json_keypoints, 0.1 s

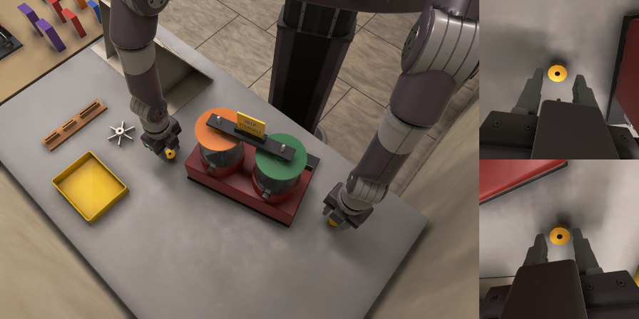R 400 -317 836, -1 0 -100, 93 -36 -1, 39. L 468 170 851, 1 0 -100, -48 -88 -1, 45. Base. Camera 756 -5 1667, -42 -12 -90, -27 96 0
{"right": {"points": [400.6, -317.4, 956.1, 372.2, -306.4, 836.3, 427.3, -328.0, 835.8]}, "left": {"points": [466.8, 169.4, 971.4, 452.2, 141.0, 851.2, 483.3, 198.4, 851.6]}, "base": [0.0, 0.0, 0.000]}

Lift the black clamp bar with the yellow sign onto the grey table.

{"right": {"points": [400.3, -317.4, 973.8, 371.7, -306.3, 854.1, 426.9, -327.9, 853.6]}, "left": {"points": [464.4, 157.2, 1019.1, 446.7, 130.1, 899.1, 483.1, 184.2, 899.2]}, "base": [-0.1, 0.0, 0.000]}
